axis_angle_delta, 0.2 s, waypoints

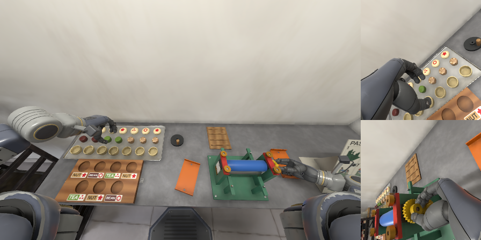R 326 -452 965, 0 100 -6, 83 -4 -56, 17, tips 18 29 125, 22 61 126, 9 60 126, -10 43 56, -22 42 51. L 402 304 1102, 0 0 -100, -98 18 0, 40, tips 15 -19 125, 24 -75 126, 6 -75 125, -10 -40 66, -21 -39 60. Base. Head 0 48. Camera 110 0 1528, 67 0 -74, 0 -100 0

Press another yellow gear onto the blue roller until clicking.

right position: 0.0 0.0 0.0; gripper: 0.1; thumb: 0.3 3.5 -1.5; index: -0.1 -1.8 -0.7; middle: -0.4 -1.8 -1.0; ring: 0.0 0.0 0.0; little: 0.1 -0.1 0.0
left position: 0.0 0.0 0.0; thumb: 0.0 0.0 0.0; index: 0.0 0.0 0.0; middle: 0.0 0.0 0.0; ring: 0.0 0.0 -0.1; little: 0.0 0.0 -0.1
